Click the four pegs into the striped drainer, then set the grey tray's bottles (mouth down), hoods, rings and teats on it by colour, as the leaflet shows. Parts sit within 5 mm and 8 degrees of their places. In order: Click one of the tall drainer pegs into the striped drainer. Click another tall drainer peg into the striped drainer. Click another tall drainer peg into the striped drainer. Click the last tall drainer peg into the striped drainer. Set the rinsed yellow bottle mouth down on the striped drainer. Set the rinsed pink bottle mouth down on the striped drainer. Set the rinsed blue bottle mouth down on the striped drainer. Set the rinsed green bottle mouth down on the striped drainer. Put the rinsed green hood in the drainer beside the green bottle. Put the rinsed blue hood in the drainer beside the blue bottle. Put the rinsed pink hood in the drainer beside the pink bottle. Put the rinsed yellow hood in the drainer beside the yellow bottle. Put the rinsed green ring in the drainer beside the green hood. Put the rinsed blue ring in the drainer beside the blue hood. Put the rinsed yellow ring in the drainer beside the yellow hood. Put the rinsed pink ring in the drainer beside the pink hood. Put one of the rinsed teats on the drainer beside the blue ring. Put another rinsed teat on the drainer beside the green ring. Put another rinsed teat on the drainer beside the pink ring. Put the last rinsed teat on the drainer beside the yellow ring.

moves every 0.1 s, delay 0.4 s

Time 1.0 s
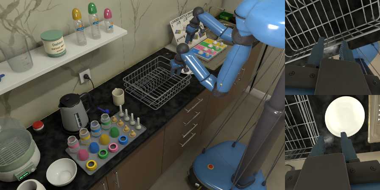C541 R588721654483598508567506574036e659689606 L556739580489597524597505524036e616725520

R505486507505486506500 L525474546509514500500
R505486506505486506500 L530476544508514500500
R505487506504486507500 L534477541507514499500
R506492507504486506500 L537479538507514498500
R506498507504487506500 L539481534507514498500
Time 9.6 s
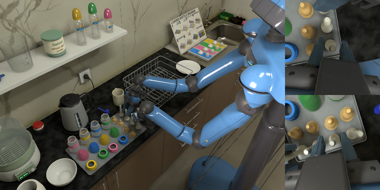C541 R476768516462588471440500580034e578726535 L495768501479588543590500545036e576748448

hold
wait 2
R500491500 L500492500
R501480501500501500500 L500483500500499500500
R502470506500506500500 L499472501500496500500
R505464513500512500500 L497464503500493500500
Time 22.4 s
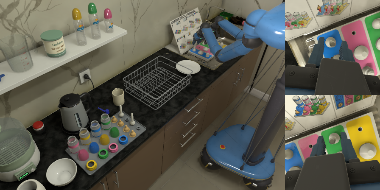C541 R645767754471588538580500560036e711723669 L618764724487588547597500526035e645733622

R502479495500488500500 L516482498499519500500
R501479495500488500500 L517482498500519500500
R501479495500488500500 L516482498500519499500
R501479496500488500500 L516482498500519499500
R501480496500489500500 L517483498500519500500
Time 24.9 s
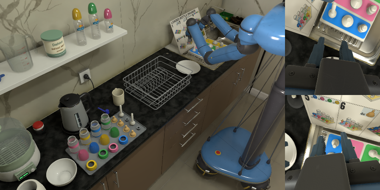C541 R606746725454588514530500595036e688723662 L601746696522588543589500455035e621727607

B493565573
B493565574
R502498499500500500500 B493565573
R502498500 B493564572
B494561570
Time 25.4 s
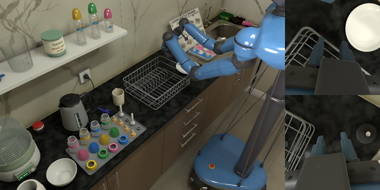C541 R545746672452588502505500600036e641723633 L547746643511588547598500478035e590727564

B494558567
B495555562
B496550556
B496544550
B497538543
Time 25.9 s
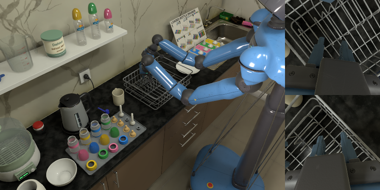C541 R496746599453588489477500597036e599722588 L507746572497587548600500506035e569727507

L502499502 B498531535
B499523526
B499516518
B500508509
hold
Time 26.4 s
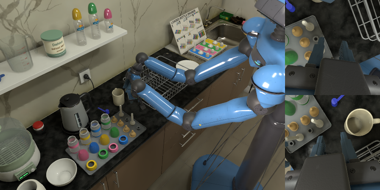C541 R475746541456588481459500591036e577722548 L490746516488587547597500525035e564727462

hold
hold
hold
hold
hold
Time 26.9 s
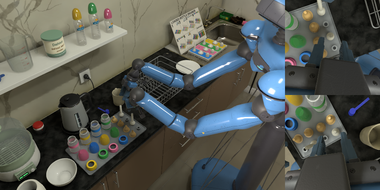C541 R472746527457588479455500589036e572722536 L488746503486587546596500529035e564727450

hold
hold
R501501501 L500501501
R502505502 L501505499
R503511502 L501511497
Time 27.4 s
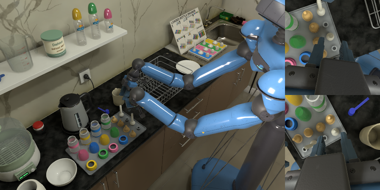C541 R472746527457588478455500589036e572722536 L488746503486588546596500529035e564727450

R503518502 L501518497
R501523501 L500522500
R498520500 L499520503
R497514499 L499515504
R498507499 L500507503
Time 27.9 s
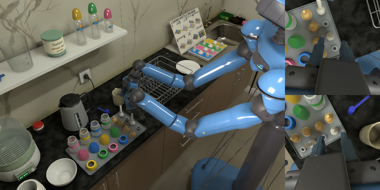C541 R473749529457588478455500589036e573724536 L488749503486588546596500529035e565728449

L500501501
hold
hold
hold
hold
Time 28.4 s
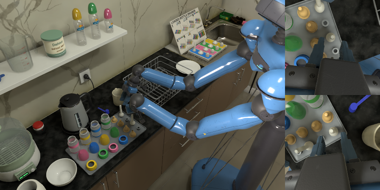C541 R472757529457588478455500589036e574725536 L488757504486588546596500529035e567730449

R500500499
R500500499
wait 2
R496508498 L499509504
R491517496 L497518508
R489521494 L497522510
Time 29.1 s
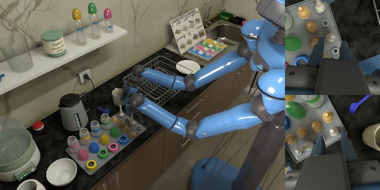C541 R472757528457588478455500589036e574725536 L488757504486588546596500529035e567730449

R490520495 L497520511
R493515496 L498515508
R496508498 L499508505
R499503499 L500503502
hold
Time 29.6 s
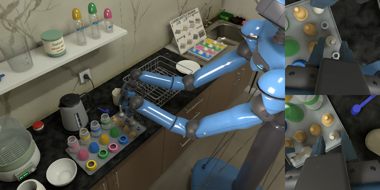C541 R468765526457588478455500589036e573724535 L487765508486588546596500529035e567730450

hold
R500499500500500500464 L500500499500500500464
hold
hold
hold
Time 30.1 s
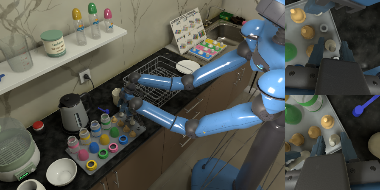C541 R467768525457588478455500589036e571722535 L486768510486588546596500529035e567729451

hold
hold
hold
hold
R500495500 L500490500
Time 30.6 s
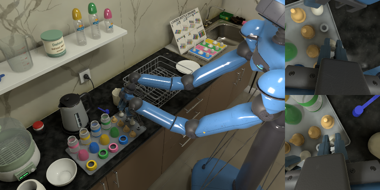C541 R467768525457588478455500589012e571722535 L486768510486588546596500529012e567729451

R500489500 L500479500500499500500
R500482501500502500500 L498473499500493500500
R501477502500504500500 L496472498500487500500
R500472504500507500500 L493472497500483500500
R499469508500510500500 L490472496500482500500
R498467511500512500500 L489472495500481500500
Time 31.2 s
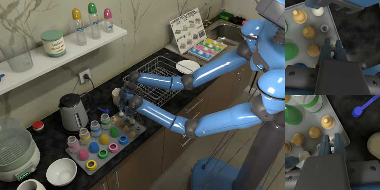C541 R466766525457588478455500589012e571722535 L486764509486588546595500530012e567729451

R498468513500512500500 L488472495500481500500
R498468514500512500500 L488473494500481500500
R498467515500512499500 L487473494499481500500
R499468515500512499500 L488473493499481500500
R499469514500512500500 L488472493500481500500
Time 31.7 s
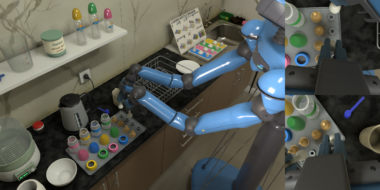C541 R466751529454588485469500595012e570720534 L482749507472588540582500558012e566727453

R499475514500511500500 L487474493500482500500
R498481513500509500500 L487479493500484500500
R499494508500506500500 L491492495500487501500
R500505504500504500500 L495504497500491501500
R500506501 L499506499500495500500
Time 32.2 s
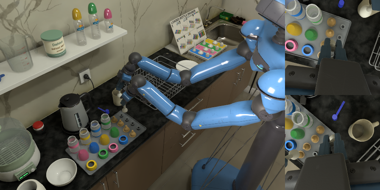C541 R465733537453588496492501600012e566714536 L475734504460588527556500583012e561720457

L500502499
hold
hold
hold
hold
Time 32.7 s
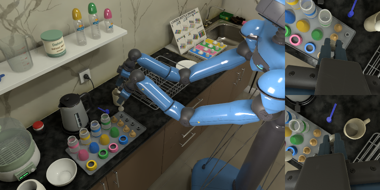C541 R464731541452588501502501600012e565712536 L470731502455588518537500593012e560717459

B500499499
B500494494
B500486487
R501500503 L501499503 B500478479
B500472472
B500465466
B499459461
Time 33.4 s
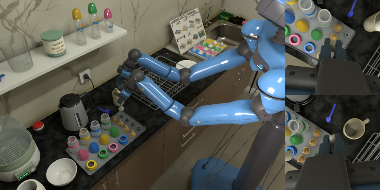C541 R465730542452588501503500600012e566712538 L471731503455588518537500593012e560717461

B498454455
B498450450
B498445446
B498441442
B498438439
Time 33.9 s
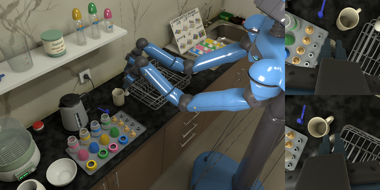C541 R477731580453588506514500599012e576712564 L478731541458588523547500588012e562717488

B497436436
B497435435
B497434435
B497434436
B497435436
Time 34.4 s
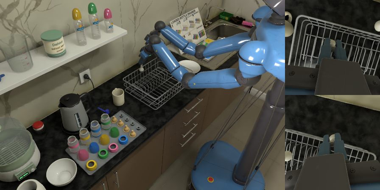C541 R510731645455588516535501594012e604712608 L503731606464588531565500576012e574717537

B497438438
B498440440
B498443444
B498447448
B498453453
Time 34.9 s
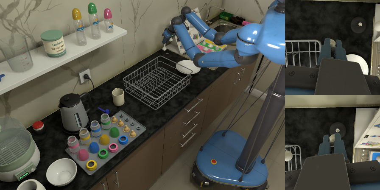C541 R566731711460588526557501582012e648712651 L550731675472588539582500558012e601717590

B499458458
B500463464
B500469470
B500477476
B500484483
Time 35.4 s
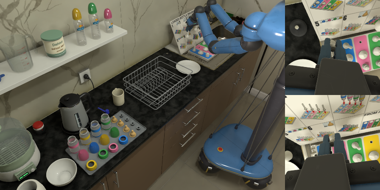C541 R624731754467588534573501569012e692712678 L601731722481588544592500540012e633717628

B500491490
hold
hold
hold
hold
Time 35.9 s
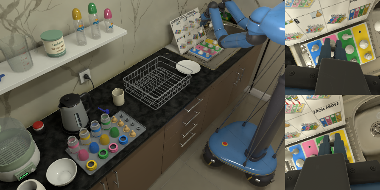C541 R657731770470588537579501561012e716712688 L630731741485588546595500530012e652717645

hold
hold
hold
hold
hold
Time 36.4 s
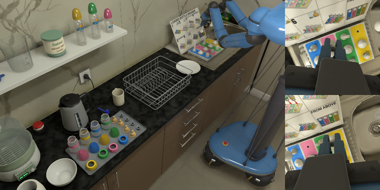C541 R658731770471588538580500560012e717712689 L631731741486588546596500529012e653717645

R500510499 L499510499
R500522499 L500522499
R500536500 L500536500
R499546499 L500546499
R499552498 L499552499
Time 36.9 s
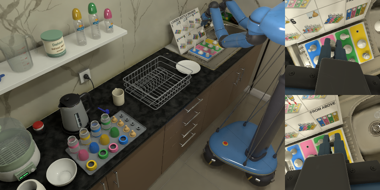C541 R658731771471588538580501560012e717712689 L631731741486588546596500529012e653717645

R499550498 L499550499
R500539499 L500539498
R500526499 L500527498
R501513499 L500513500
hold
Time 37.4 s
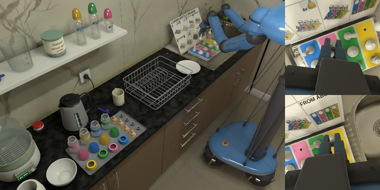C541 R658751770471588537580501560012e720720685 L631751741486588546596500529012e654724640

R500499500 L501500499
hold
hold
R501501500 L500501500
R502503500 L500503499
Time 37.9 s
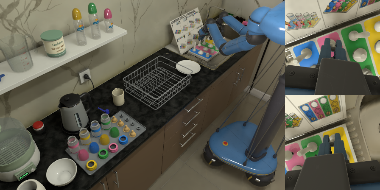C541 R658764770471588538580501560012e721723683 L631764741486588546596500529012e655728637

R502504500 L500504499
R500504499 L500504500
R500504499 L500504500
R500504499 L500503500
R500503500 L500503499
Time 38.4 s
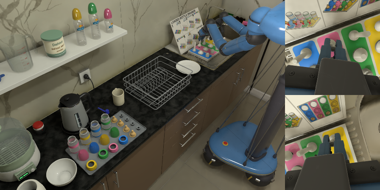C541 R658765770471588538580501560012e721723683 L631765741486588546596500529012e655728637

hold
hold
R500502499 L500505499
L500508499
L500511499
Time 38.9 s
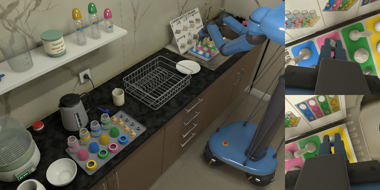C541 R658767770471588538580501560012e721723683 L631767741486587547596500529012e655728636

L500512499
R500502500 L500513500
R500502500499500499500 L500513500
L500506499
L500502499
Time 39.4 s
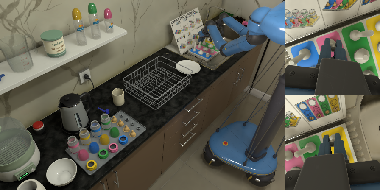C541 R658767770471587539580500560012e721723682 L631768741486587547596500529012e655729636

L500501499
hold
hold
R500504500
R500508500
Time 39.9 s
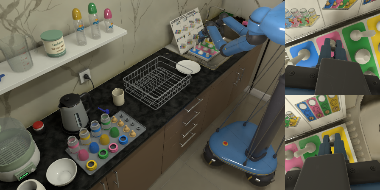C541 R658767770471588539580500560012e721723682 L631769741486587547596500529012e655729636

R500510500
R501511500
R501513500
hold
R500505500
R500501499
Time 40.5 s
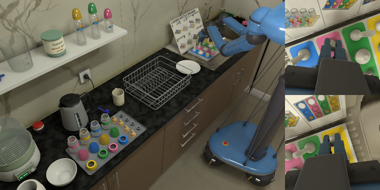C541 R658768770471588539580500560012e721723682 L631769741486587547596500529012e655729636

R500500499
hold
hold
R500500499499500500524 L500500499500500500524
hold
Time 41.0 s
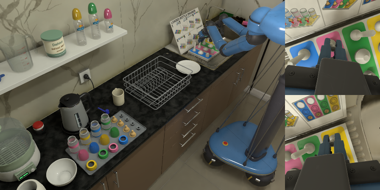C541 R658769770471588539580500560012e721724682 L631769741486587547596500529012e655729636

R500499499
hold
hold
hold
hold
hold
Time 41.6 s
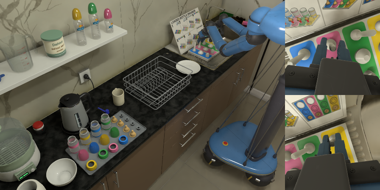C541 R658769770471588538580500560014e721724682 L631769741486587546596500529026e655729636

hold
R501500500 L500499500
hold
R501499500 L501500500
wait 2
R500500500 L500499500
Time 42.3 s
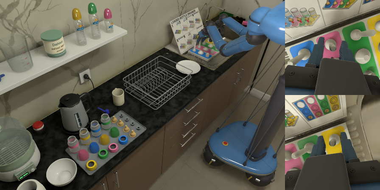C541 R658769770471588538580501560036e721723682 L631769741486587546596500529036e655729636

L500498499
R501497499 L501490496
R502493497 L500482492499500500538
R504490495 L489475485499498500500
R505487494501500500500 L475472480499495499500
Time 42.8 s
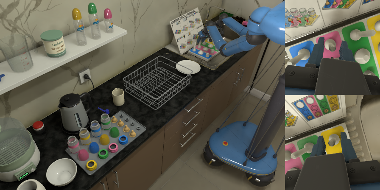C541 R658769770471588538580501560036e721723682 L631769741486587546596500529036e655729636

R506485493502500501500 L463475478499493499500
R507484491504500503500 L454481479499491500500
R511484489506500505500 L450485478498491500500
R515485487506499505500 L450487478498491499500
R517486486506499505500 L451488477499491499500
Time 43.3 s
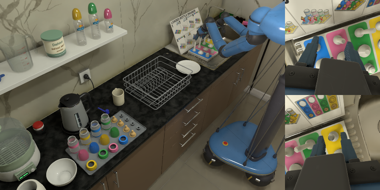C541 R660764768471587539580500560036e722725681 L624757734484588545594500534065e653730634

R518487486506499505500 L452490475498491500500
R518488485506499505500 L452491474498490500500
R518488485506500505500 L452491473499490499500
R517489486506500505500 L453492471499491499500
R518489486506499505500 L454492469498491499500
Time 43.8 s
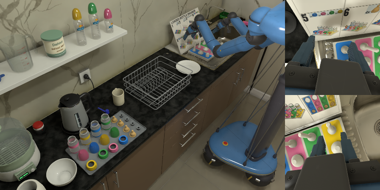C541 R668756761463580547579501561036e730737672 L597750721478589539587499549074e642729632

R518488485506499505500 L456492468498491499500
R518488485506500505500 L457491467499491499500
R518488486506500505500 L458492465499490500500
R518488486507499505500 L459492463499490500500
R518487485507499505500 L461492462499491499500
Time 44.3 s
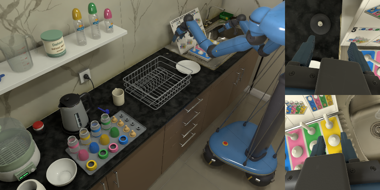C541 R678749753455570556578501562036e739746662 L571746706474591532577500564074e630726628

R518487486506500505500 L462491460499491499500
R517487486506500505500 L464492458498491499500
R517486486506499505500 L466492457498491499500
R518485486506499505500 L467491457499491499500
R518485486506499505500 L469491456499490499500
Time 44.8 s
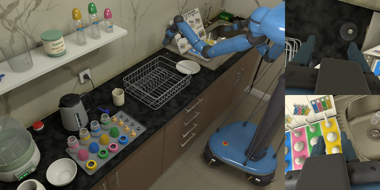C541 R688742745448558563578501563036e748752650 L549741686470592526565499576074e619724621

R518485487507500505500 L471492454499490499500
R517484487507500505500 L472492452499491499500
R517483487506499505500 L474491451499491499500
R517483487506499505500 L476491451499491498500
R516483488506500505500 L478491451499491498500
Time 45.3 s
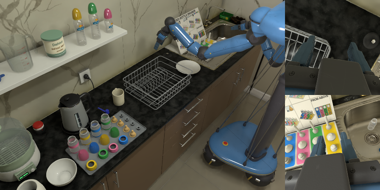C541 R697734737443545568577501564036e755756639 L531737662468593518550500587074e608721613

R516482488506500505500 L479491449500490499500
R516481488506499505500 L482492448500490499500
R516481488507499505500 L484492448499491499500
R516483489506499505500 L485491448499491499500
R515487490505500505500 L488492447499491498500
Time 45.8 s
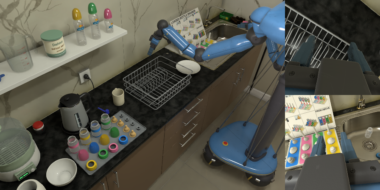C541 R707725730439531573576500565036e760757629 L517732635469594512534500594074e600717602

R512495491505500504500 L490495448499491498500
R509501493504500503500 L492500452500492499500
R506505496503500502500 L495508465500494499500
R503506499502500502500 L498513480499496499500
R501504501 L500509492
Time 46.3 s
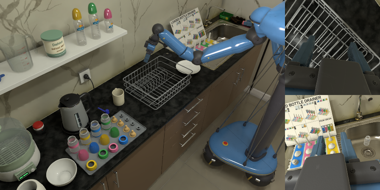C541 R715717724435517574576500565036e763757620 L509728606470595506517500599074e593715589

hold
L500500501
hold
hold
B499505502
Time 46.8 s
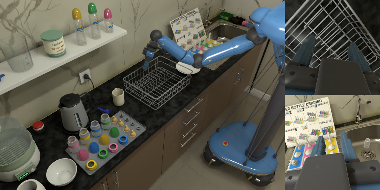C541 R717719723435512575575500566036e763756613 L507732592471596503509500600074e593716582

R500500500 B498513505
B497522509
B496530513
B494537516
L497502497501500500500 B493542518
